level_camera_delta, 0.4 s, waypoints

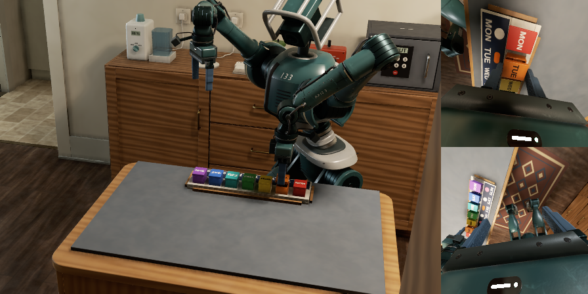R -43 609 1792, 0 100 0, -39 0 92, 110. L 209 827 1559, -1 100 0, -22 -1 -98, 47. Base. Camera 905, 1 43 90, 100 -3 0

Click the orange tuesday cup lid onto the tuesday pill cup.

R500500500 L501512500500500500492 B500500500
